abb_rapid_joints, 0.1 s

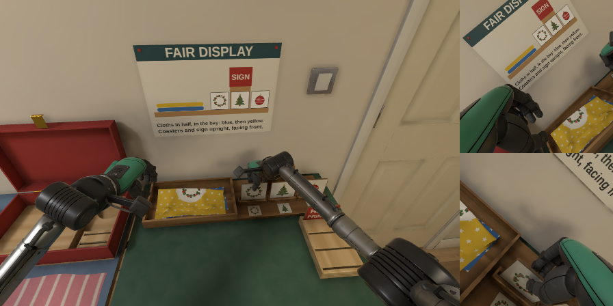R joints 42 16 -36 61 22 -51 18, 645 -149 96, 5 2 -100, 99 13 6, 2, tips 15 36 125, 21 54 125, 4 52 125, -12 52 121, -27 49 109. L joints 11 36 -19 123 18 -56 24, 512 154 258, 41 -11 -91, -87 24 -42, 22, tips 15 -29 124, 21 -66 126, 4 -65 126, -13 -66 122, -27 -68 109. Torso joints 366. Base. Head -6 35. Camera 99 -9 659, 80 -8 -60, -10 -100 0
T_ROB_R: MoveAbsJ [41.8,15.9,-35.7,61.4,22.4,-51.2,17.7], vmax, fine, tool0;
T_ROB_R: g_MoveTo 2.3;
T_ROB_R: Set_thumb [15.1,35.9,124.7];
T_ROB_R: Set_index [21.1,54.4,125.1];
T_ROB_R: Set_middle [3.5,52.1,125.3];
T_ROB_R: Set_ring [-12.3,52.4,121.1];
T_ROB_R: Set_little [-27.5,49.1,108.9];
T_ROB_L: MoveAbsJ [11.2,35.6,-19.4,123.2,17.8,-56.3,23.8], vmax, fine, tool0;
T_ROB_L: g_MoveTo 22.0;
T_ROB_L: Set_thumb [15.0,-28.6,124.3];
T_ROB_L: Set_index [21.2,-65.9,125.5];
T_ROB_L: Set_middle [3.6,-65.3,125.6];
T_ROB_L: Set_ring [-12.7,-65.6,121.8];
T_ROB_L: Set_little [-27.4,-67.9,108.9];
Set_torso [366.1];
Set_base [0.0,0.0,0.0];
Set_head [-5.7,35.5];

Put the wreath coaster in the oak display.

T_ROB_R: MoveAbsJ [42.2,16.8,-35.1,64.8,22.8,-54.4,18.0], vmax, fine, tool0;
T_ROB_R: g_MoveTo 5.7;
T_ROB_R: Set_thumb [15.0,34.6,124.6];
T_ROB_R: Set_index [21.1,56.9,125.1];
T_ROB_R: Set_middle [3.5,54.0,125.3];
T_ROB_R: Set_ring [-12.3,54.6,121.2];
T_ROB_R: Set_little [-27.4,52.8,108.9];
T_ROB_L: Set_thumb [14.9,-27.6,124.2];
T_ROB_L: Set_index [21.1,-66.3,125.1];
T_ROB_L: Set_middle [3.8,-65.9,125.7];
T_ROB_L: Set_ring [-12.4,-65.3,122.2];
T_ROB_L: Set_little [-27.5,-67.6,109.0];
